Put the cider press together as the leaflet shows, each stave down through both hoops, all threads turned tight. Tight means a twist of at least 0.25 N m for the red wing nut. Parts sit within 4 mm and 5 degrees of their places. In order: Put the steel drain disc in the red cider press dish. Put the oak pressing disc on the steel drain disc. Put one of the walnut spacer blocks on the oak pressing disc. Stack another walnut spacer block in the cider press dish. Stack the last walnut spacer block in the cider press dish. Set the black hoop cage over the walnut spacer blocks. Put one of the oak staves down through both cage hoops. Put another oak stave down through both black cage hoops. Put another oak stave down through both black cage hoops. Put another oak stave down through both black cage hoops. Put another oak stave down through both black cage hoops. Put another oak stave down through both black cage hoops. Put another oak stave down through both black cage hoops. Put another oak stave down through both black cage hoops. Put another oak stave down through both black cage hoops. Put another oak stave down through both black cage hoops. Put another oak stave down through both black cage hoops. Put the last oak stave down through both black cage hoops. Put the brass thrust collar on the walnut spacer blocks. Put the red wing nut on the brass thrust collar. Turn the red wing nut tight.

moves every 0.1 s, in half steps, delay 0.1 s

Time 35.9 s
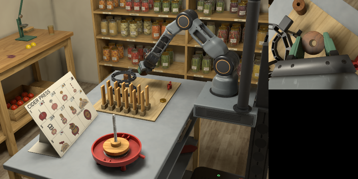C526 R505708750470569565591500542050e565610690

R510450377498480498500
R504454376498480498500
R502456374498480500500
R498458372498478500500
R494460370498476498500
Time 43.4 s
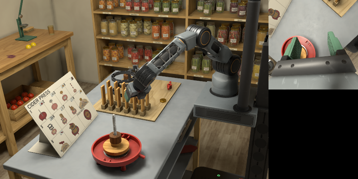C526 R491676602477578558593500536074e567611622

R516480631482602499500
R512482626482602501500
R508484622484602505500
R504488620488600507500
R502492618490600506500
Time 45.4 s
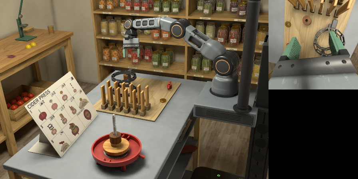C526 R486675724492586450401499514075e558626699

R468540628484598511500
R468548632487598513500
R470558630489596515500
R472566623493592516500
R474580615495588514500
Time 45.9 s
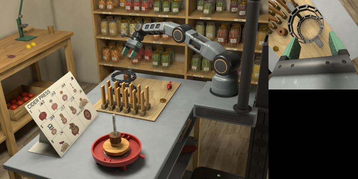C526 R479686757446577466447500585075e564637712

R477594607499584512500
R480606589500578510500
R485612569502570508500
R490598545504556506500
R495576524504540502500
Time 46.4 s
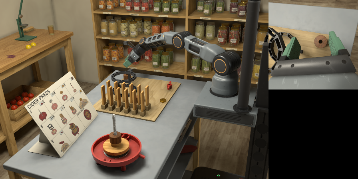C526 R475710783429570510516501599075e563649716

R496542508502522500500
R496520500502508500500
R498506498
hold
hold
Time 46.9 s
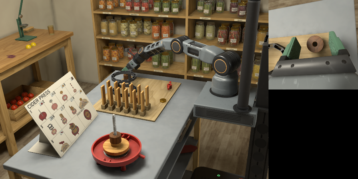C526 R475721786432569525535500594075e561654716

R500506498
R500514498
R502528498500500498500
R502538500
R502542500
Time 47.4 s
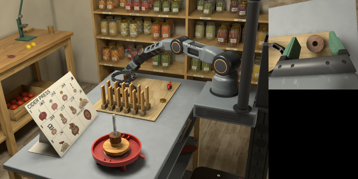C526 R475724786433569525535500594075e561656716

R502542500
R500528500
R500516500500500500494
R500506500
hold
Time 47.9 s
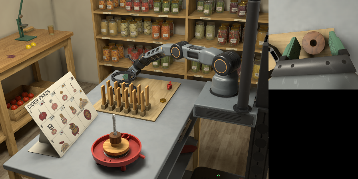C526 R475732786433570525535500594075e561663716

R500500500500500500494
hold
R500500500500500500494
hold
R500500500500500500494
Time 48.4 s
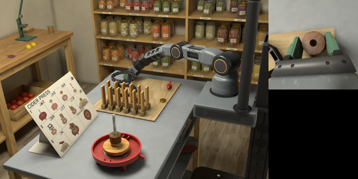C526 R475733786433570525535500594058e561663716

hold
R500500500500500500494
hold
hold
R500498500
R500490500500500500494
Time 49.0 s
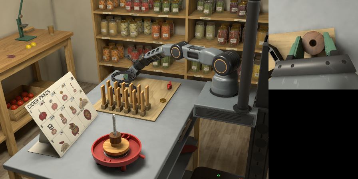C526 R475733786433570525535500594051e561663716

R500476500
R500444496500496500504
R501416488500492500500
R503394470500488500500
R502386450500484500500
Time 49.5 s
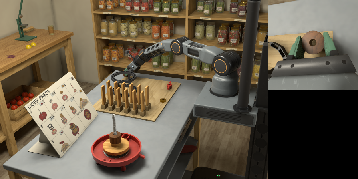C526 R475722785432569523532500595050e561653715

R500386426500478500500
R501396406500476500500
R501412388500474498500
R500424378500474498500
R500438370498472500500
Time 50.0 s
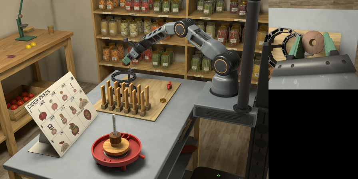C526 R475695765429569511515499599050e565624706

R500446366498470500500
R499454362500470498500
R497460358500468498500
R497466358498468500500
R497470360498468500500
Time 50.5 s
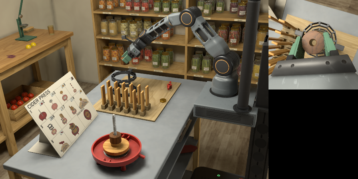C526 R475681731429570493490499599050e571606690

R497474356498468500500
R499476354500466500500
R499480356500466500500
R497480356500466498500
R497484354498468498500
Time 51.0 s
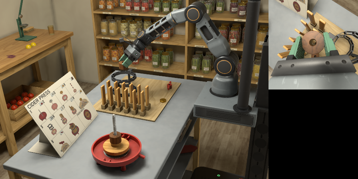C526 R474675695433570474463499593050e575598676

R497484354498468500500
R497486356498468500500
R497488358500470500500
R497490358500470500500
R497490358500472500500
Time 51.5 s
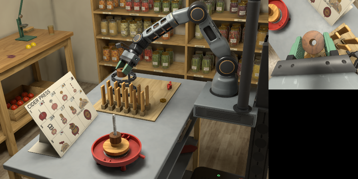C526 R473671658444570456439500579050e575595665

R497492358498472500500
R497494358498474500500
R497496356500476500500
R495496360500478500500
R495500362498480500500
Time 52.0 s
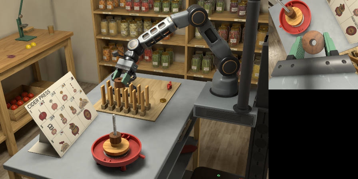C526 R472669620456570444422500562050e571597655

R493502360498482500500
R493508364500488500500
R492510374500492500500
R493510404
R495510438
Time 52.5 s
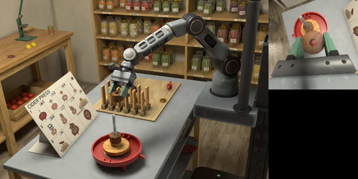C526 R470670586464570439414500551050e564605641

R497506472
hold
hold
hold
hold
R498500490
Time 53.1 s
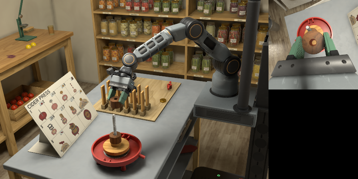C526 R469672577464570438414500550050e562608638

R495500478
R492502460498500502500
R489502446
R491506446
R492508454
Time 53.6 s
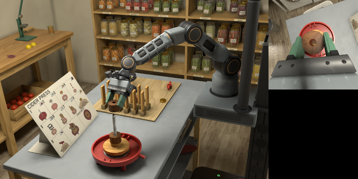C526 R467672568464569438414500550050e560611634

R495516474
R498524490
R500536498
R500546500
R500560500
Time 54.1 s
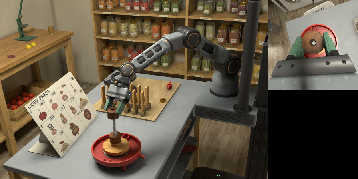C526 R467679564464569438414500550050e557616630

R498568500
R498572500
R498568500
R498558500
R498544500
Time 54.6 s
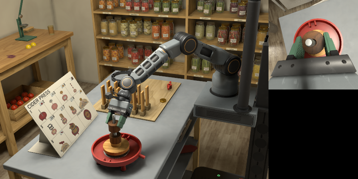C526 R467696564464569438414500550050e554623628

R498526500
R498514500
hold
hold
hold
R498502500500500502516
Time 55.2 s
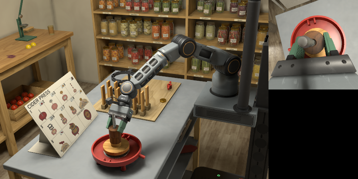C526 R467701564464569438414500550050e552626628

hold
hold
hold
hold
hold
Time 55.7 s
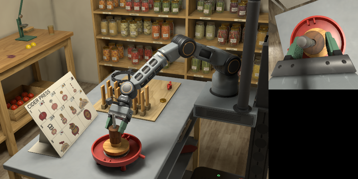C526 R466702564463569438414499550063e552626628

R502498500
hold
R502494502
R504486508
R511472521
R518456537
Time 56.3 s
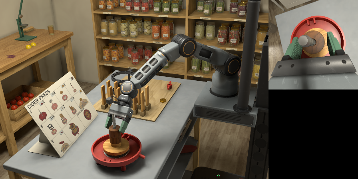C526 R467700564463569438414499550066e553625628

R525444559
R532442581
R533450603500500498508
R534460615502500498500
R532470623
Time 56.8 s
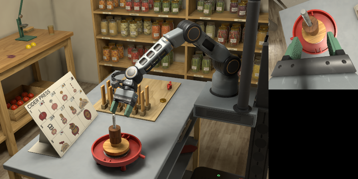C526 R474687581463569438414499551066e561609638

R532476629
R530482629
R530488629
R530492631
R528496633
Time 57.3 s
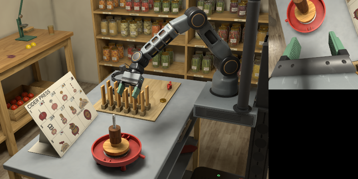C526 R482681613463569438414499551074e570598653

R526502631
R526508629
R526514631
R526520631
R524530631
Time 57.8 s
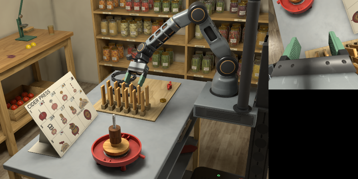C526 R489682647463569438414500551074e575595665

R520538627
R518548621
R518560619
R515574607
R511590596
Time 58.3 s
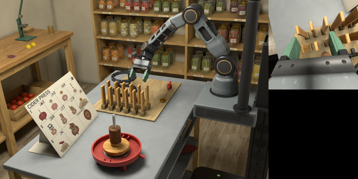C526 R495692679463569438414500550074e571601680

R508600576500502500500
R505606558
R502596538
R499570518
R500542508
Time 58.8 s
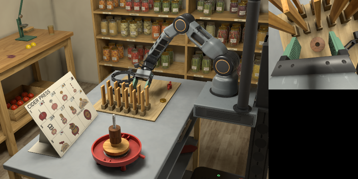C526 R498717697463569437414500551074e562618695

hold
R500504500
hold
hold
R500504500
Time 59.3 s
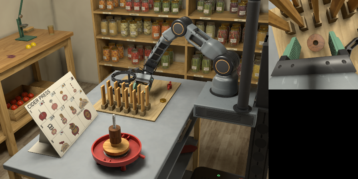C526 R498722698463569438414500551074e560622697

R498510500
R496522500
R496532500502498500500
R498538500
R498536500
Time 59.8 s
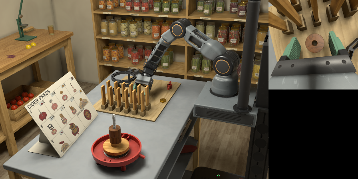C526 R497726698463569438414500551074e558625698

R500526500
R500514500500502500494
R500506502
hold
R500500500500500500494
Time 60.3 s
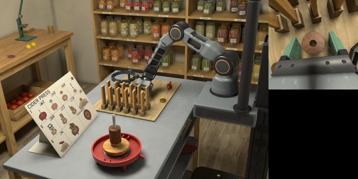C526 R497732698463570438414500551069e556629699

hold
R500500500500500500494
hold
R500500500500500500494
hold
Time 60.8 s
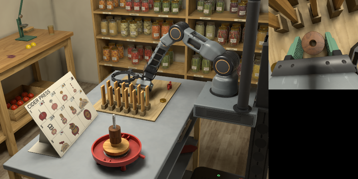C526 R497732698463570438414500551057e556629699

R500500500500500500494
hold
R500500500500500500494
R500498500
R500490500
R500476500
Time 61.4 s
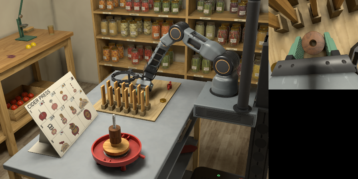C526 R497732698463570438414500551053e556629699

R500450498
R502422496
R500394492498498500500
R499378484
R497374474496500500500
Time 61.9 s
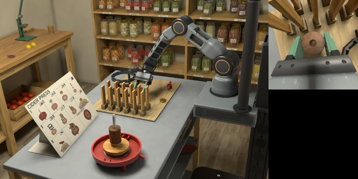C526 R497716697463569438414500551053e561618695

R494374462494500502500
R491380446
R487390431494498504500
R484402415
R481414403494500502500
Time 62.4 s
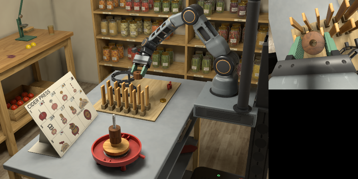C526 R495685686462567436414500551053e572601683

R477430389
R474444381496500502500
R474460377
R474470375
R472480371
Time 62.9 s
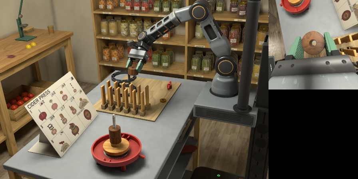C526 R488668657461564434414500551053e579594669

R470488371502500500500
R470496371502500498500
R470500369504500498500
R470504371504500498500
R468508371504500498500
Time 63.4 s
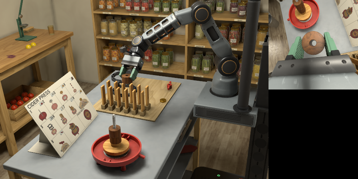C526 R481665624462566435414500551053e576594657

R468512371504500498500
R468516371
R470520375502500500500
R473522387502500500500
R480520417
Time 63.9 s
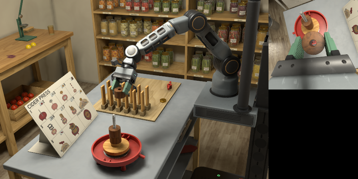C526 R473668590464569437414500550053e567602644

R487514447
R493508476
hold
hold
hold
